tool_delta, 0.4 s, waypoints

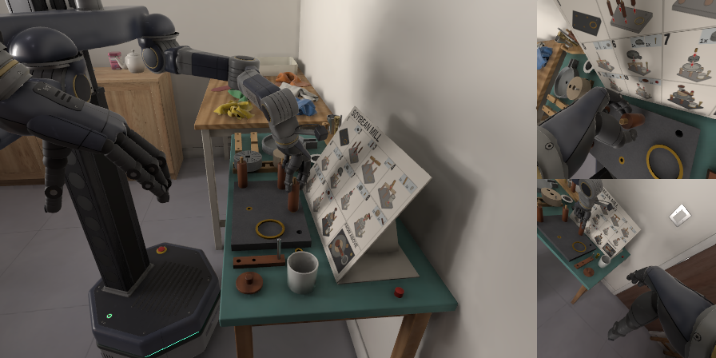R -191 207 318, 0 100 0, 94 0 34, 96, tips 15 -12 123, 21 106 124, 4 106 125, -13 107 122, -28 104 102. L 66 455 732, -16 96 -22, -57 -27 -78, 33, tips 15 -23 125, 24 -71 126, 7 -71 126, -10 -40 66, -21 -39 60. Base. Camera 1301, 0 51 86, 100 1 0

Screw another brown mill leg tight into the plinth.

R500500500 L501500501499494520478t502483495i499511498m499511497r500500500l500499499 B500500500
